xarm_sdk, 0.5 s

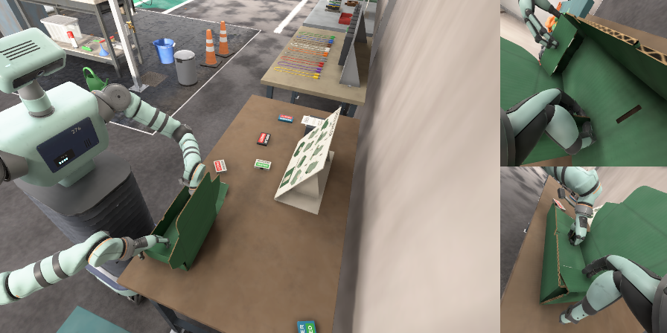R 501 -95 868, 3 12 -99, 50 86 12, 72, tips 13 -3 105, 17 81 105, 4 82 105. L 532 119 799, 18 15 -97, -41 91 6, 0, tips 15 -27 89, 17 -38 88, 5 -37 53. Base. Camera 942 -302 1695, -31 62 -72, 88 48 4
right.set_servo_cartesian([501.3, -95.3, 867.9, 173.3, -1.6, 149.9])
right.set_gripper_position(758)
right.move_thumb(12.6, -3.0, 104.9)
right.move_index(17.4, 80.8, 105.4)
right.move_middle(3.8, 82.2, 105.0)
left.set_servo_cartesian([532.0, 118.6, 799.1, 176.3, 13.0, -156.9])
left.set_gripper_position(0)
left.move_thumb(14.9, -27.0, 89.0)
left.move_index(17.1, -38.4, 87.6)
left.move_middle(5.5, -37.5, 53.2)
base.move(0.0, 0.0, 0.0)

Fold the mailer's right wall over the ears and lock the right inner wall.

right.set_servo_cartesian([518.5, -92.7, 865.3, 172.0, -1.3, 158.1])
right.set_gripper_position(499)
right.move_thumb(12.8, 13.7, 105.0)
right.move_index(17.3, 66.0, 105.5)
right.move_middle(3.9, 79.3, 105.0)
left.set_servo_cartesian([531.2, 120.7, 786.6, 175.9, 13.2, -157.3])
left.move_thumb(17.2, -43.4, 80.5)
left.move_index(20.3, -23.7, 77.4)
left.move_middle(5.5, -37.2, 53.1)
base.move(0.1, -0.1, 0.0)
